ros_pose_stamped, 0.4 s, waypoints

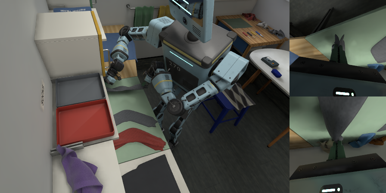R 471 -391 74, 71 -8 -69, 11 99 0, 3. L 215 -206 101, 18 -32 -93, 86 50 -1, 3. Base. Camera 910 406 1012, -51 -42 -75, -72 69 10
right_pose: {position: {x: 0.4714, y: -0.3908, z: 0.0743}, orientation: {x: 0.049, y: 0.919, z: -0.021, w: 0.390}}
right_gripper: {position: 0.0032}
left_pose: {position: {x: 0.2151, y: -0.2055, z: 0.1007}, orientation: {x: 0.489, y: 0.852, z: -0.096, w: 0.160}}
left_gripper: {position: 0.0029}
base: {forward: 0.0000, left: 0.0000, turn_left: 0.000}

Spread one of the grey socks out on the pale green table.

right_pose: {position: {x: 0.4707, y: -0.3531, z: 0.1072}, orientation: {x: 0.049, y: 0.911, z: -0.022, w: 0.409}}
right_gripper: {position: 0.0000}
left_pose: {position: {x: 0.2177, y: -0.1682, z: 0.1497}, orientation: {x: 0.465, y: 0.873, z: -0.072, w: 0.128}}
left_gripper: {position: 0.0000}
base: {forward: 0.0001, left: 0.0000, turn_left: 0.000}
